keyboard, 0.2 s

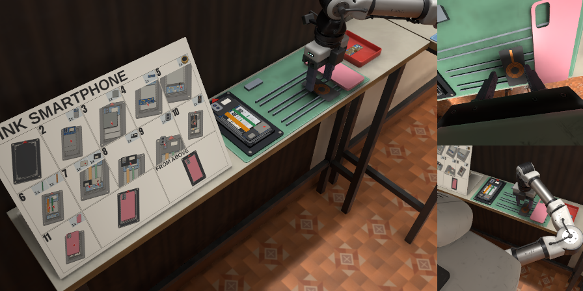R 261 745 917, -1 100 0, 76 0 65, 57. Base. Camera 783, 0 74 68, 100 -1 0

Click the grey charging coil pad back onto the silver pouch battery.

> d7 f5 w2
